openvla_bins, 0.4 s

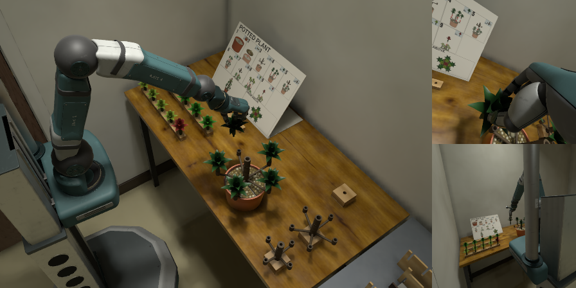R 64 -78 1318, -2 54 84, 98 -16 13, 16, tips 17 24 124, 15 67 125, 6 45 63. Base. Camera 1976, 0 -64 -77

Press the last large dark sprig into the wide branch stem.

138 153 114 129 136 139 2 128 128 128 128 128 128 128 128 128 128 128 128
